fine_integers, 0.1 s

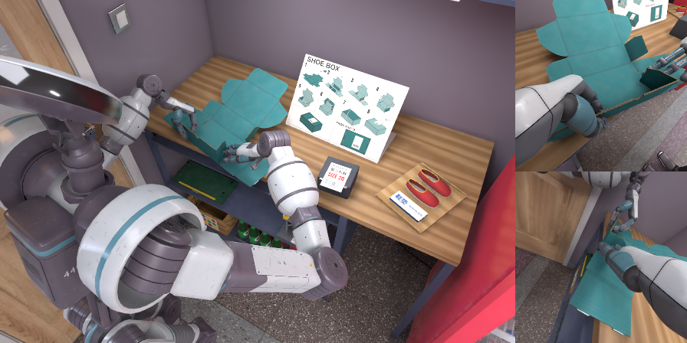R 590 30 868, 1 1 -100, 13 99 1, 35, tips 73 128 92, 37 177 119, 5 190 126. L 584 353 892, -40 -36 -84, -91 27 32, 0, tips 24 -49 151, 29 -67 152, 6 -70 152. Base. Camera -82 -587 1953, 49 42 -77, 60 -80 -6
59003,2981,86756,1993,31305,220,3525,7267,12782,9179,3744,17737,11884,493,18957,12602,58362,35257,89166,16197,-19902,386,0,2402,-4881,15128,2885,-6717,15202,639,-6984,15230,0,0,0

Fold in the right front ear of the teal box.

60813,5538,87104,-154,31318,-665,3521,7261,12783,9182,3740,17726,11946,592,19011,12492,58035,35222,88196,16130,-19822,230,0,2440,-7012,14245,2906,-5578,14733,647,-6639,15113,-9,0,0
